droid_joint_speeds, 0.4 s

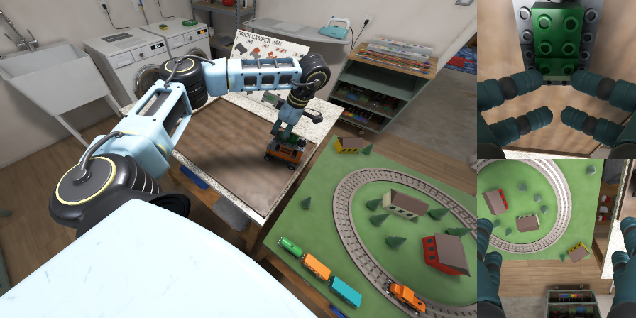R joints 132 6 -121 29 -48 115 111, 546 -166 1301, 0 0 -100, 0 100 0, 112, tips 19 -66 131, 19 66 131, -19 66 131, -19 -66 131. L joints 94 37 -91 85 -92 99 -119, 528 207 1008, -3 16 -99, -97 -23 -1, 20, tips 19 18 109, 19 -18 109, -19 -11 108, -19 12 108. Torso joints 716. Base. Head 40 53. Camera 112 48 1408, 46 39 -80, 64 -76 0

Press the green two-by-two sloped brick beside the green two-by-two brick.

[-0.03, -0.03, -0.01, -0.07, -0.01, 0.02, -0.03, 0.00, 0.000, 0.000, 0.000, 0.000, 0.000, 0.000, 0.000, 0.000, 0.000, 0.000, 0.000, 0.000, -0.05, -0.02, -0.02, -0.05, -0.03, -0.05, -0.02, 0.95, 0.000, 0.000, 0.000, 0.000, 0.000, 0.000, 0.000, 0.003, -0.003, 0.000, -0.001, -0.003, 0.000, 0.000, 0.000, 0.000, 0.00, 0.00]
